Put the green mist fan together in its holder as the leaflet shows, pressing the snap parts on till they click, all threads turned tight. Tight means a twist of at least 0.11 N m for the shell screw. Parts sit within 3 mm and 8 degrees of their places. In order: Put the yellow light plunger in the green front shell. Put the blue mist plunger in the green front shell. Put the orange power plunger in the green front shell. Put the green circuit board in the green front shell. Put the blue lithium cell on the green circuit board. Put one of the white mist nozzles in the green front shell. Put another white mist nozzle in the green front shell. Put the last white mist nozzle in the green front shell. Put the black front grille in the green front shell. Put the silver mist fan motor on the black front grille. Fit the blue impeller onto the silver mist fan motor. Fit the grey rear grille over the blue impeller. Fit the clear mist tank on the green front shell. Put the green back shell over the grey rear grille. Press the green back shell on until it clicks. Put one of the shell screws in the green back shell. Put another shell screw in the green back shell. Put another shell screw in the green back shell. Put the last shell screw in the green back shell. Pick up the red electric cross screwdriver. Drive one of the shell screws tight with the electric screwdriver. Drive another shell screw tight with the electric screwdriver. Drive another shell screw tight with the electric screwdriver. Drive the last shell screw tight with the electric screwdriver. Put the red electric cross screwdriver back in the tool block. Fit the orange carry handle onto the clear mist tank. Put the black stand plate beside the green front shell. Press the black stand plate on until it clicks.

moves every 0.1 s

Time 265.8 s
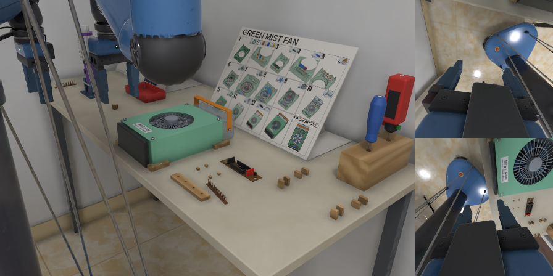C525 R453569448500600500580500560060e488527379 L399575469500600500561500421094e376522393

hold
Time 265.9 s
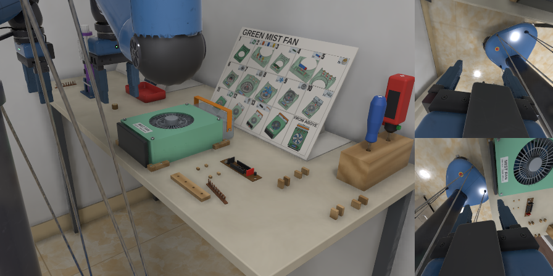C525 R453569448500600500580500560060e488527379 L399575469500600500561500421094e376522393

done
